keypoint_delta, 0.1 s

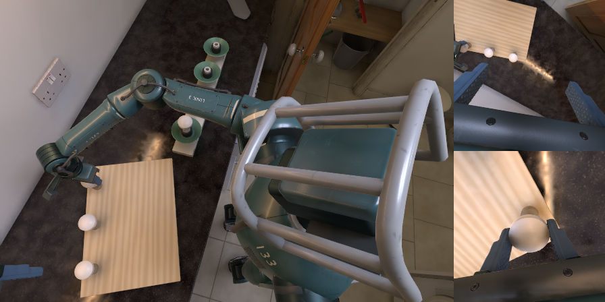R -396 828 231, 0 100 0, -99 0 17, 49. L -212 358 -79, 0 100 0, 13 0 -99, 110. Base. Camera 903, 6 92 39, 100 -7 0

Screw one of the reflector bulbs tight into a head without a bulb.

R505459509495500500504500499 L500500500 B500500500
